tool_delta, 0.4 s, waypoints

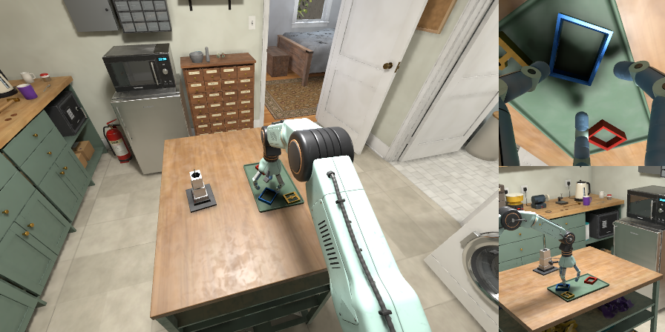R 84 665 637, 0 100 0, -72 0 69, 78, tips 0 -47 146, 40 23 147, -41 23 147. Base. Head -15 41. Camera 718, 0 66 75, 100 0 0

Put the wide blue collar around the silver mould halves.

R495495498500500425501t500500500i500500500m500500500 B500500500
